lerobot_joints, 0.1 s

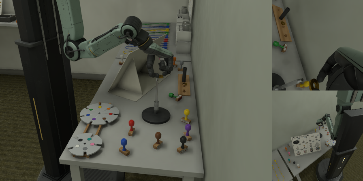R joints 2 -2 124 24 -89 -57, 515 71 224, 22 -14 -97, 55 83 1, 8, tips 23 36 129, 24 74 131, 8 53 81, -13 50 72. Torso joints 798. Base. Camera 956 -895 728, -45 76 -47, 86 51 0
{"j1.pos": 1.7, "j2.pos": -2.3, "j3.pos": 123.9, "j4.pos": 24.0, "j5.pos": -88.8, "j6.pos": -56.7, "grip.pos": 7, "thumb_x.pos": 22.9, "thumb_y.pos": 35.8, "thumb_z.pos": 129.0, "index_x.pos": 23.7, "index_y.pos": 73.6, "index_z.pos": 131.1, "middle_x.pos": 8.0, "middle_y.pos": 52.6, "middle_z.pos": 81.0, "ring_x.pos": -13.3, "ring_y.pos": 49.8, "ring_z.pos": 71.8, "t1.pos": 797.9, "forward.pos": 0.0, "left.pos": 0.0, "turn_left.pos": 0.0}

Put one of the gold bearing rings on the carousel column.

{"j1.pos": -0.1, "j2.pos": -4.3, "j3.pos": 125.3, "j4.pos": 23.0, "j5.pos": -87.6, "j6.pos": -55.5, "grip.pos": 0, "thumb_x.pos": 23.3, "thumb_y.pos": 38.9, "thumb_z.pos": 127.6, "index_x.pos": 23.8, "index_y.pos": 70.7, "index_z.pos": 129.7, "middle_x.pos": 8.0, "middle_y.pos": 52.9, "middle_z.pos": 80.7, "ring_x.pos": -13.3, "ring_y.pos": 50.0, "ring_z.pos": 72.0, "t1.pos": 797.9, "forward.pos": 0.0, "left.pos": 0.0, "turn_left.pos": 0.0}
